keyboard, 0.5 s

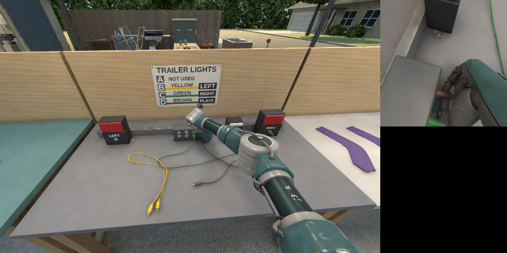R 63 558 628, -31 86 40, 93 36 -4, 1, tips 15 36 105, 18 57 107, 7 45 63, -10 43 56, -22 42 51. Base. Camera 592, 0 60 80, 100 0 0

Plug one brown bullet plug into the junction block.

> d3 s6 q4 x1
